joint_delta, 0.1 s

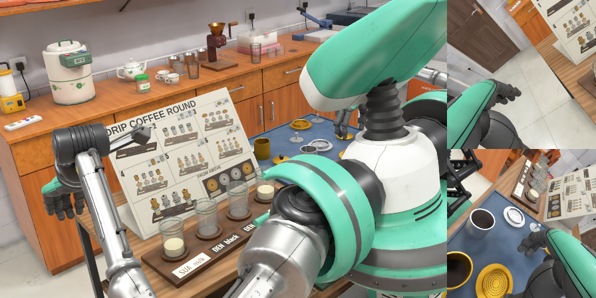R joints 85 84 -70 85 125 -92 -82, 437 -432 106, -1 0 -100, 9 100 0, 68, tips 15 5 124, 24 88 126, 6 88 125, -10 40 66, -21 39 59. L joints 114 114 -69 124 98 -84 11, 349 447 243, 0 0 -100, -100 1 0, 96, tips 15 12 123, 21 -106 124, 4 -106 125, -13 -107 122, -28 -104 102. Torso joints 200. Base. Camera -327 652 685, 72 -55 -43, -63 -77 -7

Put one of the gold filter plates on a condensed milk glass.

R467502486490498534460499t500500500i500500500m501500500r500500500l500500500
